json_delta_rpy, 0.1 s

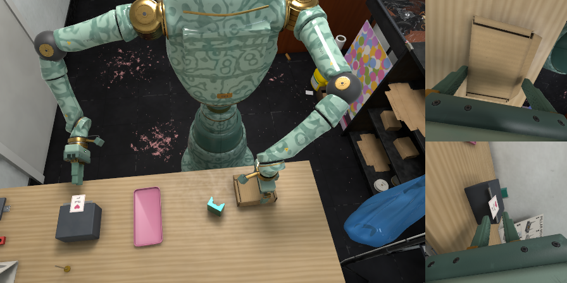R 410 -552 98, 97 0 -25, 25 0 97, 24. L 479 93 55, 0 -1 -100, -100 -1 0, 106. Base. Camera 835 -124 1046, -49 6 -87, 11 99 0

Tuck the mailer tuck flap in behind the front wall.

{"right": {"position": {"x": 5.6, "y": 0.7, "z": -4.1}}, "left": {"position": {"x": 1.0, "y": 0.2, "z": -2.1}, "rotation": {"roll": 0.0, "pitch": 0.1, "yaw": 0.0}, "grip": 0.93}}
